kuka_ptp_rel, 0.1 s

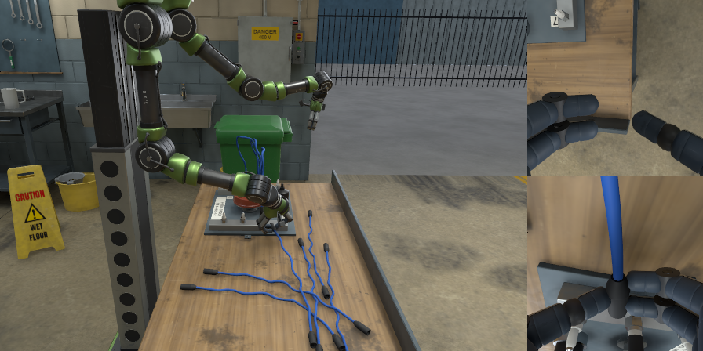R joints 5 -7 85 -136 50 -37, 458 -144 49, -6 36 -93, -95 -32 -7, 10, tips 0 -11 127, 12 16 130, -12 15 130. L joints 18 43 56 152 95 58, 639 443 268, -20 -21 -96, 8 97 -23, 26, tips 0 22 129, 12 -21 130, -12 -21 130. Torso joints 813. Base. Camera 425 -1406 750, 0 93 -36, 100 1 1

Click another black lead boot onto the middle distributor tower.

R: PTP_REL {A1 -0.06, A2 -3.98, A3 2.17, A4 5.41, A5 -5.65, A6 -10.10}
R: GRIP(0.0)
R: SET_thumb({thumb_x 0.0, thumb_y 1.8, thumb_z -1.7})
R: SET_index({index_x 0.0, index_y -2.2, index_z -1.1})
R: SET_middle({middle_x 0.0, middle_y -2.0, middle_z -1.0})
L: PTP_REL {A1 -0.01, A2 0.13, A3 -0.30, A4 0.00, A5 -0.12, A6 0.08}
